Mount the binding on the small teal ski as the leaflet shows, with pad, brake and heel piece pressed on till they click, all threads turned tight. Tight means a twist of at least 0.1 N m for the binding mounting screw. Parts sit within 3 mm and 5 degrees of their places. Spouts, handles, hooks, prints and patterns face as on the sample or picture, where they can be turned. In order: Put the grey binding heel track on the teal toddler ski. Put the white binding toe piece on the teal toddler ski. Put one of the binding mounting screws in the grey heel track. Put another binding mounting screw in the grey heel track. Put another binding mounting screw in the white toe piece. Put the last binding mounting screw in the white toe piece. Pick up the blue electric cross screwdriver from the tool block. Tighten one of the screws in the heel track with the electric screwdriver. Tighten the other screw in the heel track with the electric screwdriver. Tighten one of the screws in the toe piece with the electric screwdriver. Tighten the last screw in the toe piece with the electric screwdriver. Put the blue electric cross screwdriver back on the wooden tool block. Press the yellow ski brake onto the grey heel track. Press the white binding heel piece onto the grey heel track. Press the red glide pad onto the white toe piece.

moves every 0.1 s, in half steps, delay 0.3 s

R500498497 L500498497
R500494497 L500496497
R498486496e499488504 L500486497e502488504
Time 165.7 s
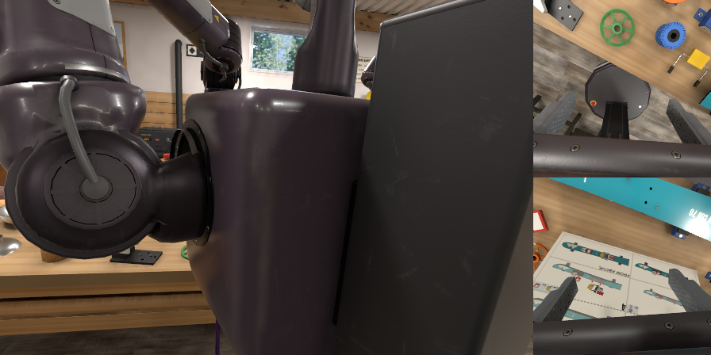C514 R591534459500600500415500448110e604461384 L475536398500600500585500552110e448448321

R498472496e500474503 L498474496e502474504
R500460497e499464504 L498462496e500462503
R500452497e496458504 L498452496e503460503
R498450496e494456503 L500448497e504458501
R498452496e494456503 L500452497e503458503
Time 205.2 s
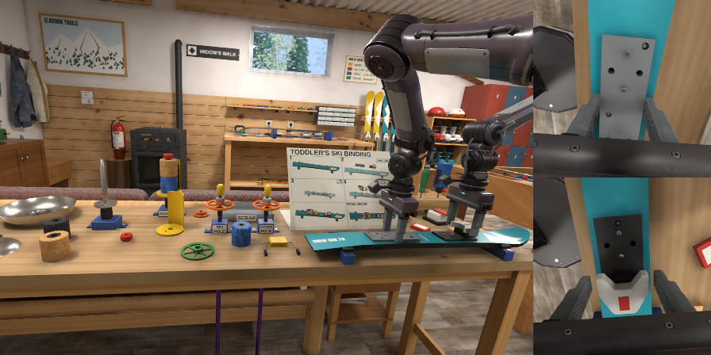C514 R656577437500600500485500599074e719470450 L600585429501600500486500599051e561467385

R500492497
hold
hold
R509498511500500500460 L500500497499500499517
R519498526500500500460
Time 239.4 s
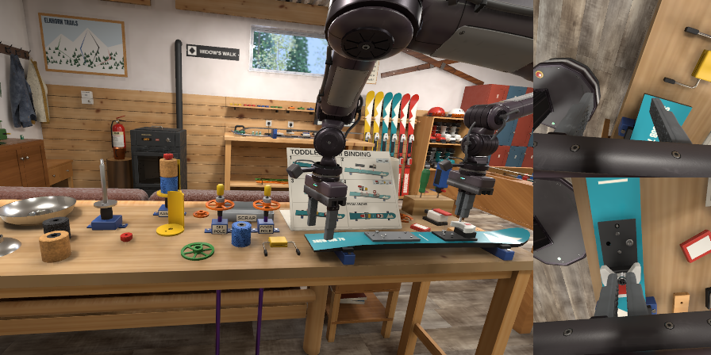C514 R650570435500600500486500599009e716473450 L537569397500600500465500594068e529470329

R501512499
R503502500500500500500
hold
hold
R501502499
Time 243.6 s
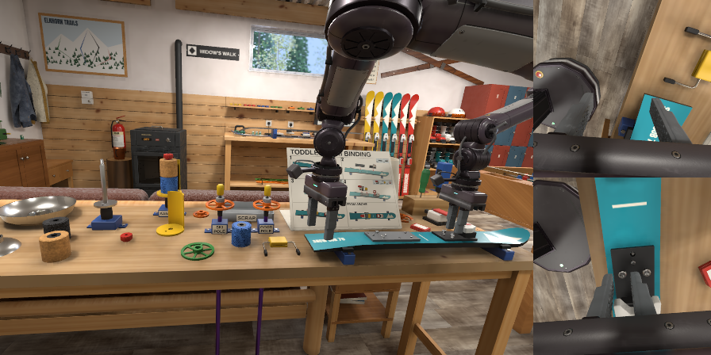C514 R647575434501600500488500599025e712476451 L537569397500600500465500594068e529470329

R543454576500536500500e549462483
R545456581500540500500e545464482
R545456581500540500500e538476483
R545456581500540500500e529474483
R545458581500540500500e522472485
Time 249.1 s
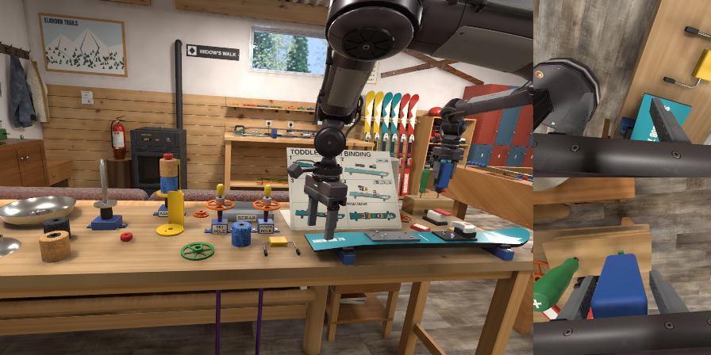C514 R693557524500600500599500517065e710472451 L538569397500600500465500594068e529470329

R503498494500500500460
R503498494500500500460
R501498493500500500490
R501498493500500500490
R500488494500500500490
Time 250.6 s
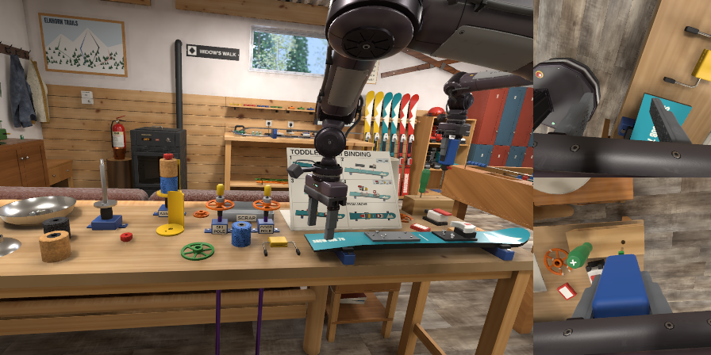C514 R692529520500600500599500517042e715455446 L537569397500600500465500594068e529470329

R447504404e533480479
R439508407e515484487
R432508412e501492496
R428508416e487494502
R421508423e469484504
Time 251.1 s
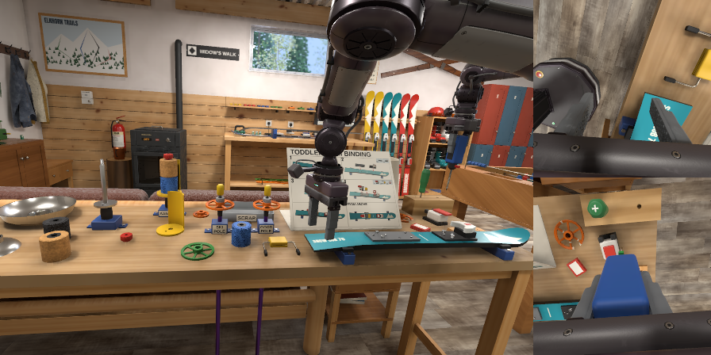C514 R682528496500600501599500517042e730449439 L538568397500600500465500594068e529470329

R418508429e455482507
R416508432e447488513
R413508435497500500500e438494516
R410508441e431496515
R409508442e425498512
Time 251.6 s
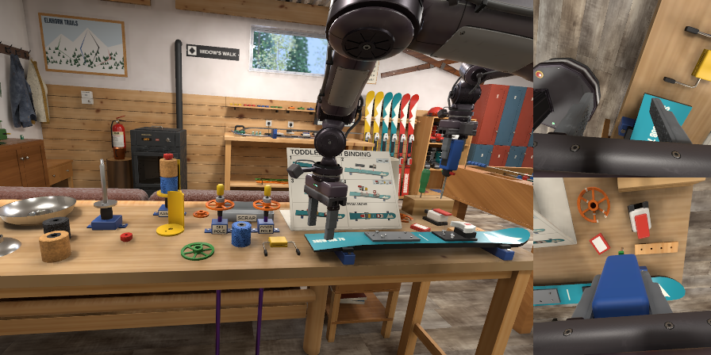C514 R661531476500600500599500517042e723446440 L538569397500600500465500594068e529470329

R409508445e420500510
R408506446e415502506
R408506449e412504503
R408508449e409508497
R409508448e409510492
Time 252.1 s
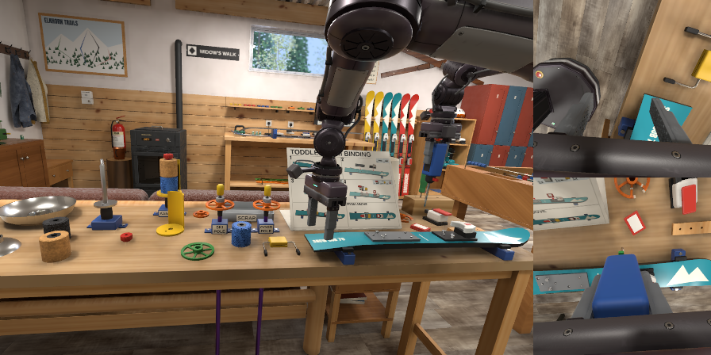C514 R633534458501600499599500517042e704445443 L537569397500600500465500594068e529470329

R411508446e408512485
R412506445e407512479
R415506442e410514473
R420508442e415514467
R429510444
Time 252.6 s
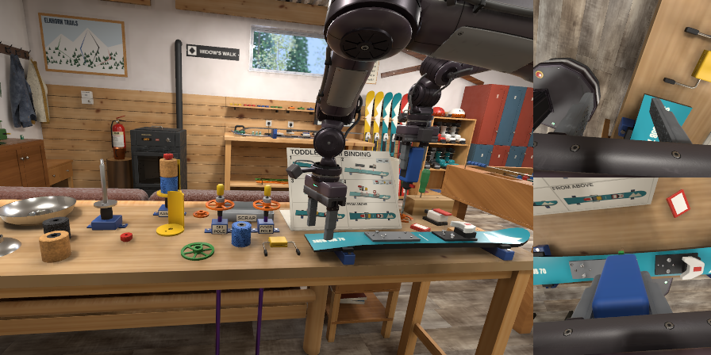C514 R609537446501600499599500517042e679447439 L537569397500600500465500594068e529470329

R449514458
R472514474
R493508490
R503502497
hold
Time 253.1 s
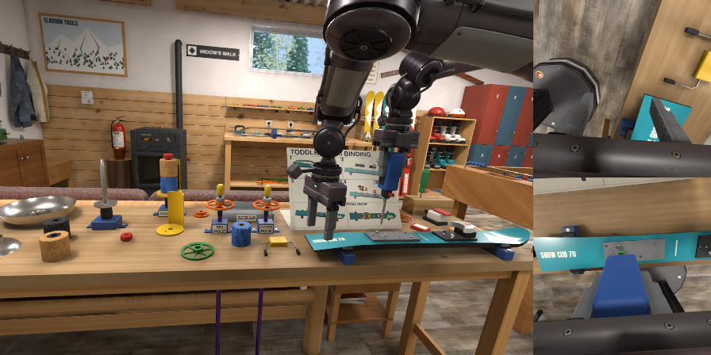C514 R590541432500600499599500517042e663451432 L537569396500600500465500594068e529470329

hold
hold
hold
R504496501
R506496503
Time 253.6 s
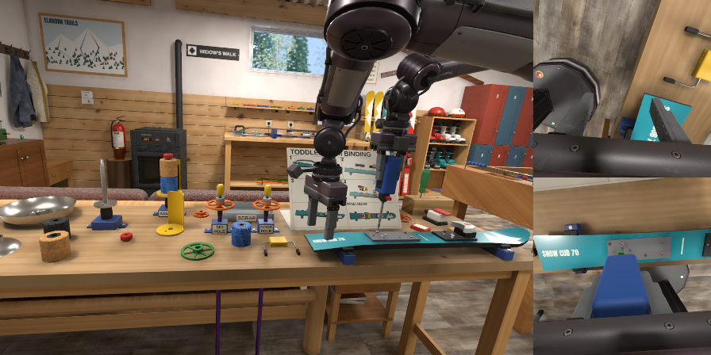C514 R589542431500600499599500517042e662451432 L537569397500600500465500594068e529470329

hold
hold
hold
R503502500
R501506501
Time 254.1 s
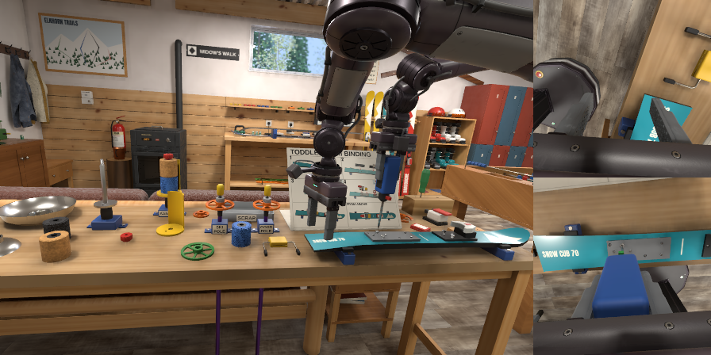C514 R589542432500600499599500517042e662451432 L537569397500600500465500594068e529470329

R501508501
R503506500
R504506498
R504508498
R504508498
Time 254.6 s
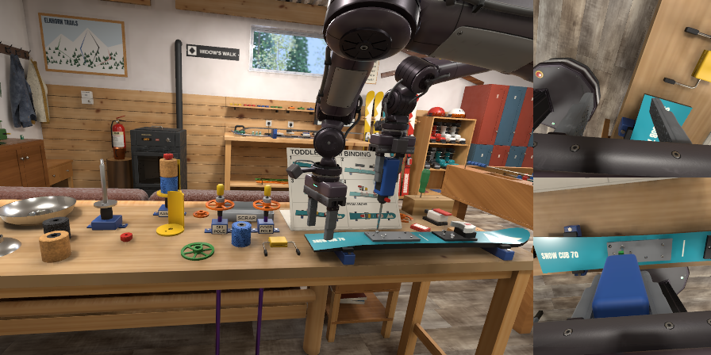C514 R589544432500600499599500517042e662453433 L537569397500600500465500594068e529470329

R504510498
R504512498
R503514500
hold
hold
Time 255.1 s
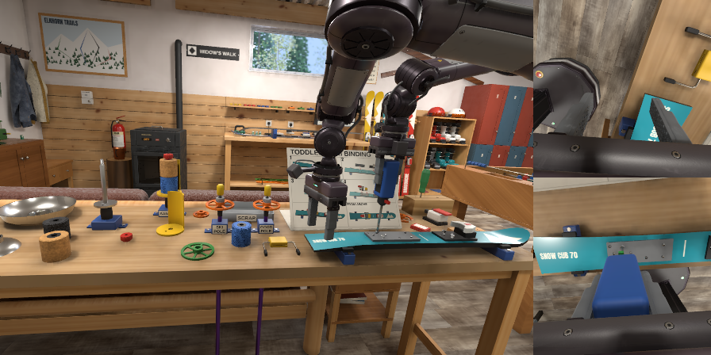C514 R589545432500600499599500517042e662453433 L538569396500600500465500594068e529470329

hold
R506514500
hold
R504514498
hold
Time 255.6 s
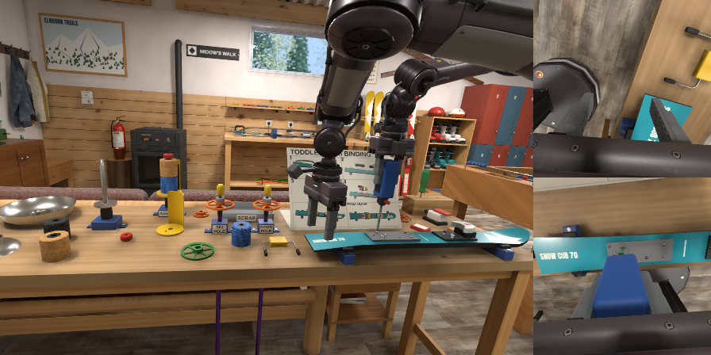C514 R589545432500600499599500517042e661454433 L537569396500600500465500594068e530470329

R504514498
hold
R504514498
hold
R504514501
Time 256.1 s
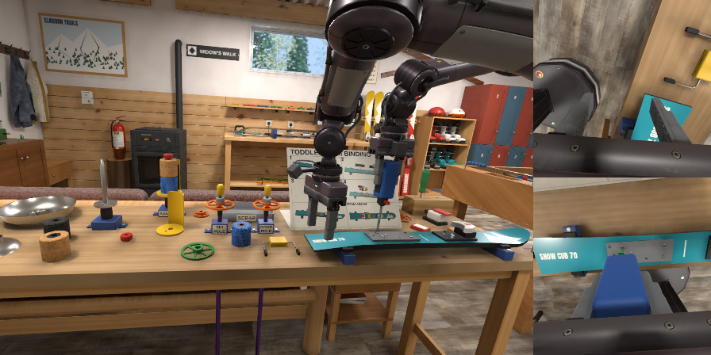C514 R589545432500600499599500516042e661454433 L537569396500600500465500594068e529470329

R506514500
R504514498
hold
hold
hold
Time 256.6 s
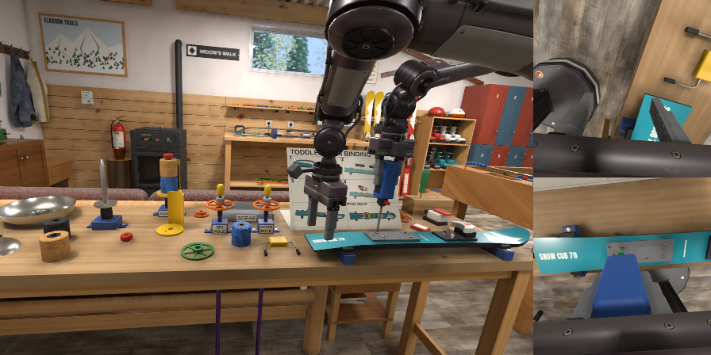C514 R589545432500600499599500517042e661454433 L537569396500600500465500594068e529470329

hold
hold
hold
hold
R503508500501500499500
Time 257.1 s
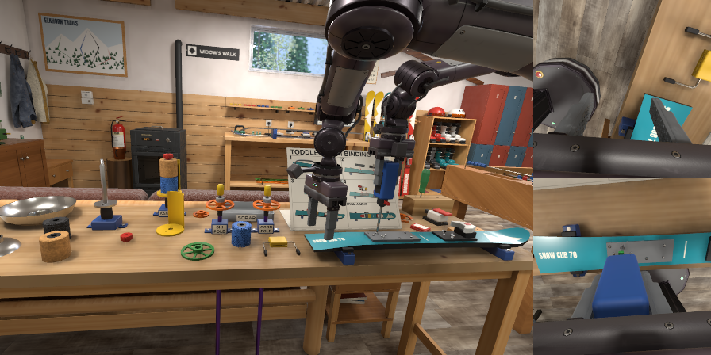C514 R589546432500600499598500518042e661454433 L538569397500600500465500594068e529470329

R503504500
R506500500501500501500
R506496500
R506494500
R504490498
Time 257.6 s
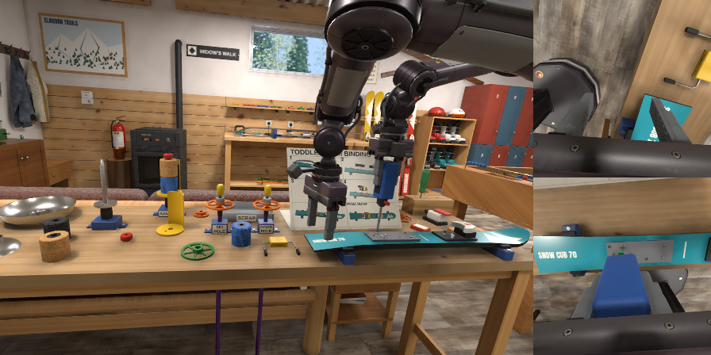C514 R589546432501600499598500519042e661454433 L537569397500600500465500594068e530470329

R503478497
R505468491
R509470473500502500500
R510480460
R507494466500502500500
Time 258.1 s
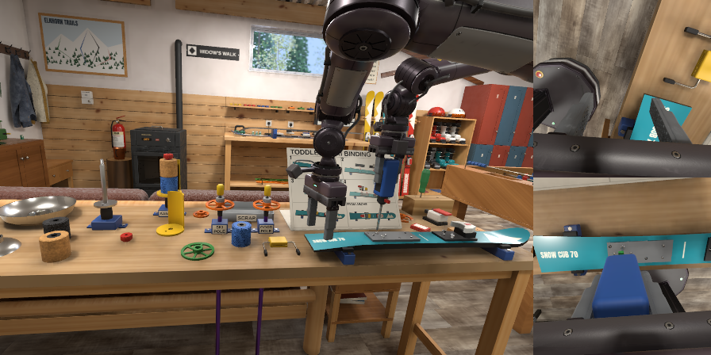C514 R589542431500600500598500518042e662452433 L537569397500600500465500594068e529470329

R506508479
R504508490
hold
hold
hold
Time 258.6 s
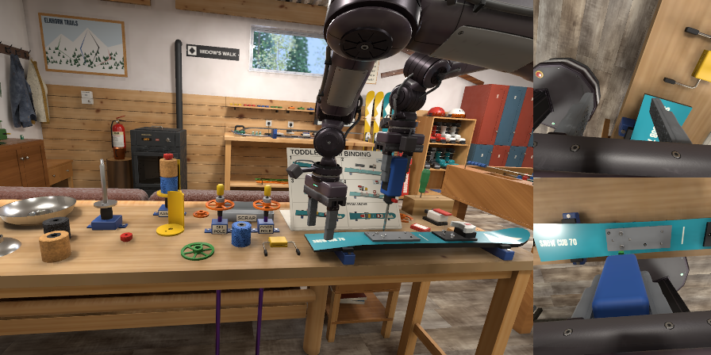C514 R590542425500600499599500517042e663451433 L537569397500600500465500594068e529470329

R503502497
R503506500500502500500
R503508500
R504506498
R504508498
R504508498
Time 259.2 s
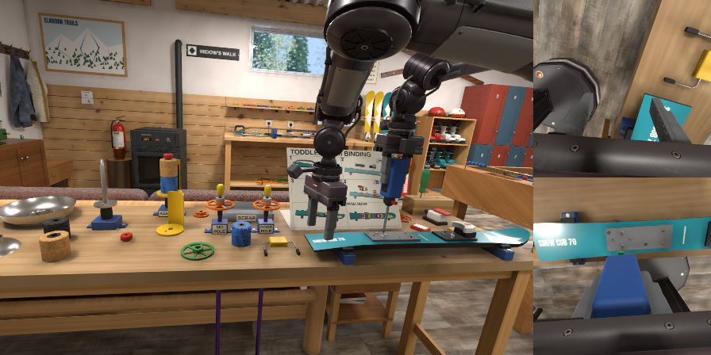C514 R590543425500600499599500516042e662452433 L537569397500600500465500594068e529470329

R504508498
R504510498
R503512500
hold
R503514500
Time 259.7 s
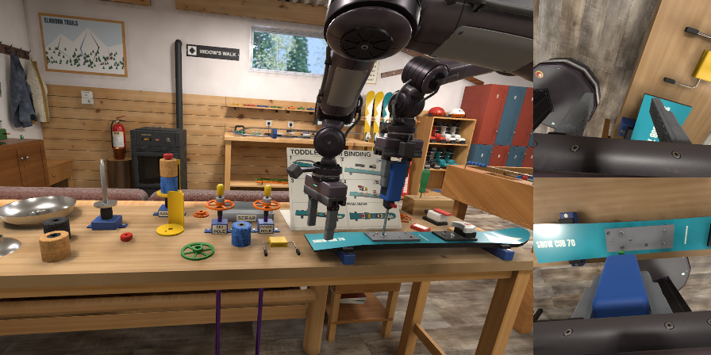C514 R590545424500600499599500516042e662453433 L537569396500600500465500594068e529470329

hold
hold
hold
R506514500
hold
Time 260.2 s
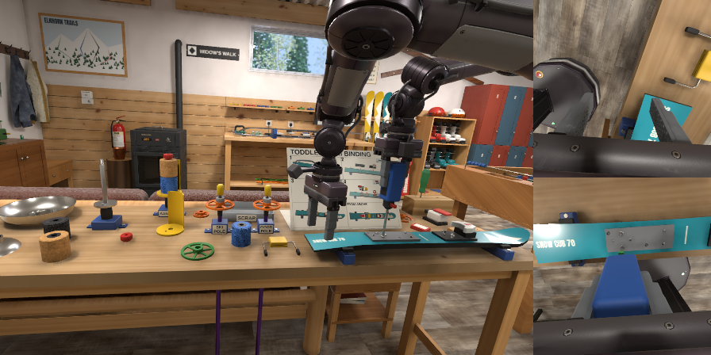C514 R590545424500600499599500516042e661454433 L537569396500600500465500594068e530470329

R503514500
R503514500
hold
R506514500
hold
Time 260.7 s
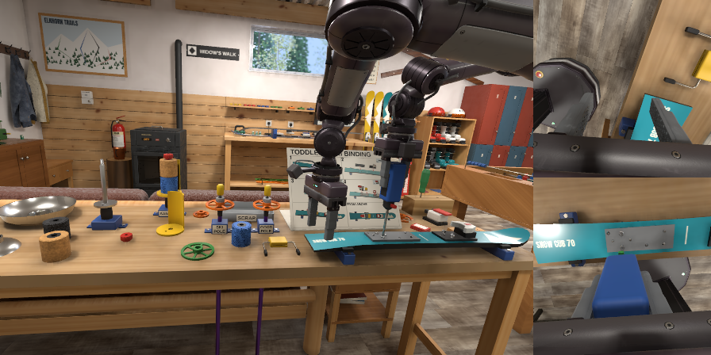C514 R590545424500600499599500516042e661454433 L537569396500600500465500594068e530470329

R504514498
R503514500
hold
hold
R504514498
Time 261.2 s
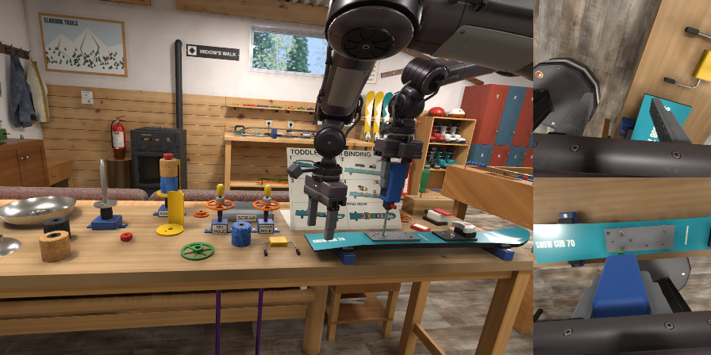C514 R590545424500600499599500516042e661454433 L537569396500600500465500594068e529470329

hold
hold
hold
R504512501500500500500
hold
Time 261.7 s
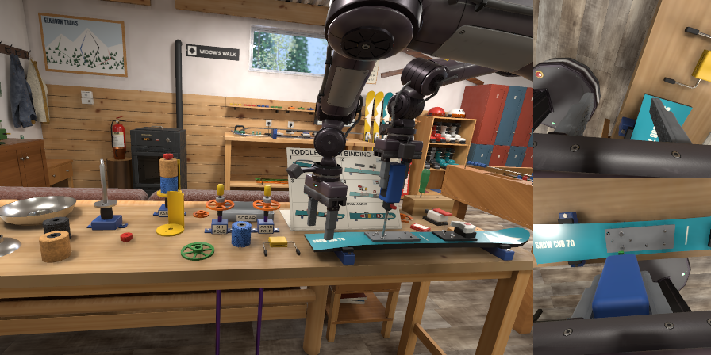C514 R590546424500600499599500516042e661454433 L537569396500600500465500594068e529470329

hold
hold
hold
R504512498
hold
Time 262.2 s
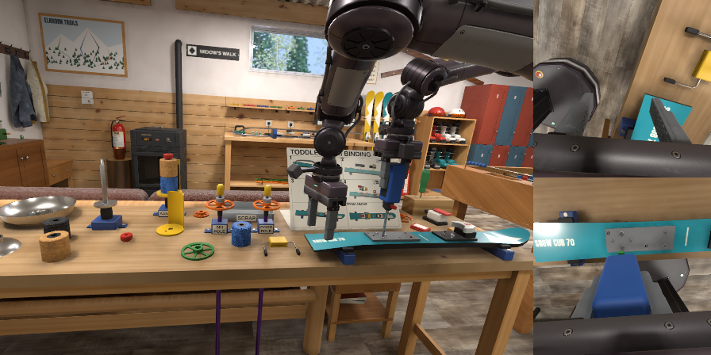C514 R590546424500600499598500518042e661454433 L537569396500600500465500594068e529470329

R504510498 L499500504500494500500
R504506498501500499500 L495502511501486499500
R504502498 L488506524501474496500
R506498500 L481508537503460494500
R506494500500500500500 L477510547505450494500
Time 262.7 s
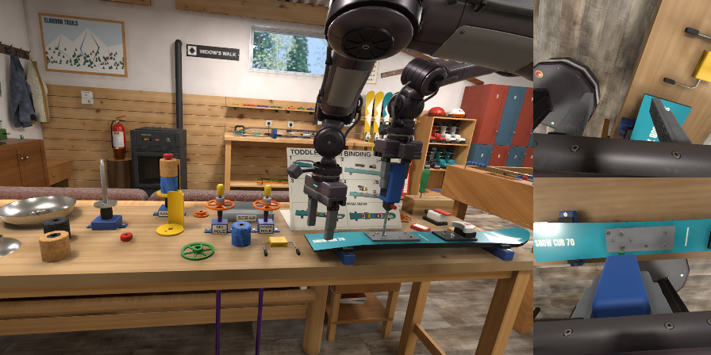C514 R590546424500600499598500518042e661454433 L537569397500600500462500593068e530470330

R506492500 L473510552507444493500
R508484500 L472512553510442493500
R514470500 L472512550510442495500
R534466502 L472512550510442495500
R564474505e550478520 L469512553510442495500
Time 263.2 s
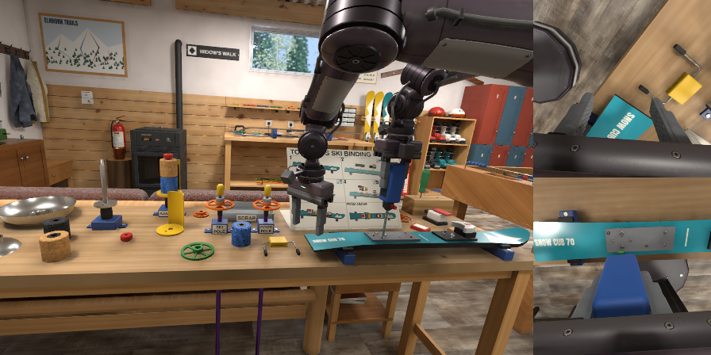C514 R590545425500600499598500519042e662453433 L530572409506600506427500568068e530474337

R587482510500502500500e571468523 L469514556511442497500
R601490512e581468521 L469514556511442500500
R604496512e584480521 L470520549510446501500
R604498512e587492521 L473528543510450501500
R602496511500502500500e591496517 L477532533507462501500
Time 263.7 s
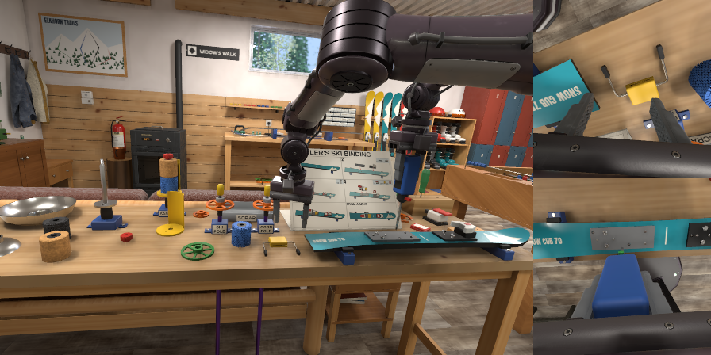C514 R605539427500600500598500518042e679446438 L521576424504598518402500519068e531480345

R602496511e591500511 L488532519504478501500
R599498511e589504507 L497522506
R594500508e584508502 L501508499501498501500
R575504507e565510498
R548510504e540510499
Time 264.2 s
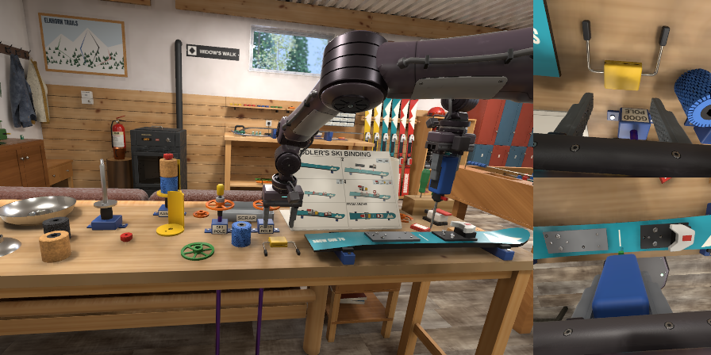C514 R635539431500600499599500517042e705445443 L514585434496597523401500484068e533486351

R526510502
hold
hold
hold
hold
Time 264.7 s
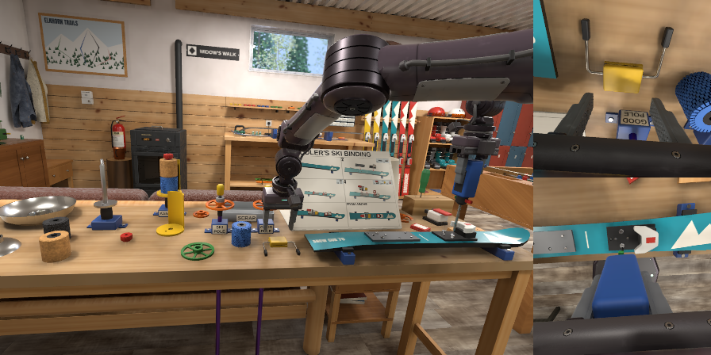C514 R647541432500600499599500517042e717447442 L515585434496597524401500484068e533486351

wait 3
R501498499
hold
hold
R503502500500502500500 L505510494
R503508500 L507524493
